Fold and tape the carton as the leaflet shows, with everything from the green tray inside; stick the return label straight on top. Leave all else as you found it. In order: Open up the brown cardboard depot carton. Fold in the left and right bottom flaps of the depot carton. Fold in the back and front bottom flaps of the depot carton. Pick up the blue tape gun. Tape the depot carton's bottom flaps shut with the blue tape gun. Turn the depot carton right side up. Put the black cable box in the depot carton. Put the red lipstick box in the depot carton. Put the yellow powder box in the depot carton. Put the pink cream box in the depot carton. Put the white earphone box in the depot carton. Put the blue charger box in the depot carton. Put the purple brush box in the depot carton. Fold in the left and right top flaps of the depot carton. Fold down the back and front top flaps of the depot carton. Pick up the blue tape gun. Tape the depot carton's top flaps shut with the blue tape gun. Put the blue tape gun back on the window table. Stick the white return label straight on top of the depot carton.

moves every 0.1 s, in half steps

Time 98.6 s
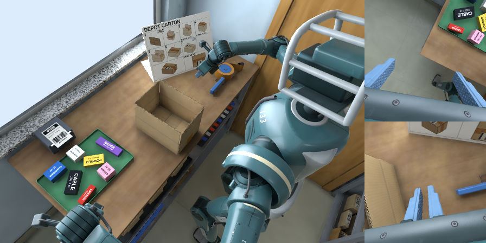C555 R537708458468591525561500580012e624670472 L451682277479597509538500592110e527638237

B498504492
B497508482
B495514471
B493519460
R500498498 B491524450
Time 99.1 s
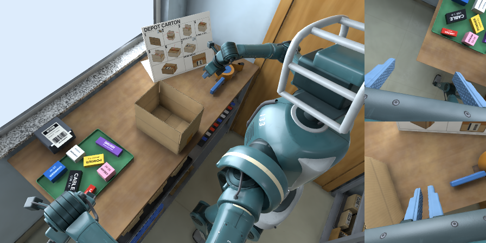C555 R547708457471591528569500573012e633670464 L442682287480597511548500588110e516638238

B490528442
B489531435
B488533430
B488535427
B488536425
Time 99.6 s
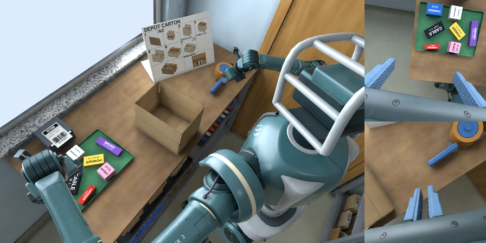C555 R571707450479591535585500552012e656670436 L426682313484597516569500572110e486638246

B488537425
B488536427
B489533430
B489530435
B490528441
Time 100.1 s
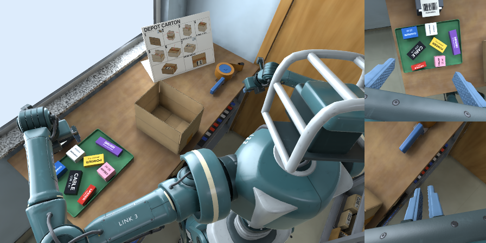C555 R594708437489591539596500527012e671670399 L417682344489597520586500551110e455638264

B491524449
B493520459
B495515469
B496509480
B498504491
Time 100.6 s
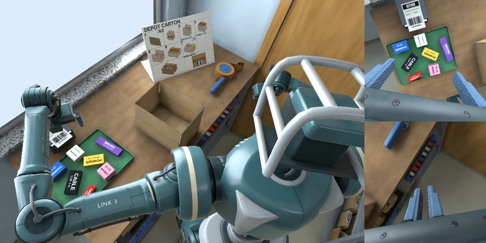C555 R602708429494591540599500515012e675670379 L415682359491597521592500540110e442638276

hold
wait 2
L500500500
hold
hold
L494546485496510499492
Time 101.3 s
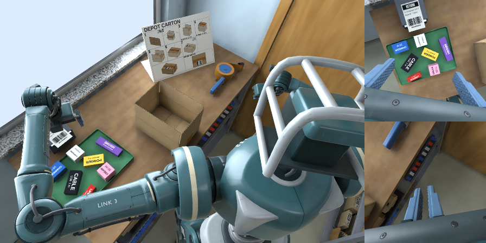C555 R602708429494591540599500515012e675670379 L415682359491597521592500540110e442638276

L489592471490518498484
L487606466488520498500
L485606466488522498488
L487604466490522498500
L489606465490522498492
